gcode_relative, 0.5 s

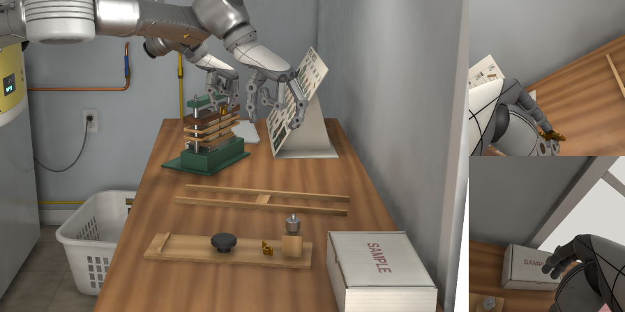R 703 -297 301, 0 0 -100, 86 -51 0, 66, tips 12 10 134, 26 92 136, 7 92 135, -11 44 71. L 606 231 193, 0 -1 -100, -98 -22 0, 3, tips 16 -38 134, 17 -66 135, 7 -48 68, -11 -46 61. Base. Camera 606 -1577 639, 2 95 -31, 100 -2 0

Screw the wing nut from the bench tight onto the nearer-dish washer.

T1 G91 G1 X0.0 Y0.4 Z0.1 A0.0 B0.0 C0.0 S66.1
T2 G91 G1 X11.2 Y122.9 Z46.3 A0.1 B0.1 C20.1 S0.0
